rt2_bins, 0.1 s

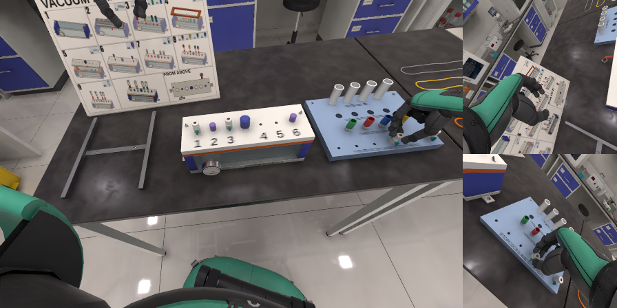R 535 -250 871, -1 -1 -100, 79 61 -1, 9, tips 15 33 124, 24 57 125, 7 56 125, -10 40 66, -22 39 59. L 507 351 1087, 0 0 -100, -94 34 0, 36, tips 15 -21 124, 24 -72 125, 7 -73 125, -10 -40 66, -22 -39 59. Base. Head 17 46. Camera 154 24 1231, 52 21 -83, 29 -96 -5

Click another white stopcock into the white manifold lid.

0 128 128 128 128 128 128 255 128 130 127 128 126 127 128 127 127 128 128 127 128 129 126 128 128 128 128 128 128 159 128 128 128 128 128 128 128 128 128 128 128 128 128 128 128 128 128 128 128 128
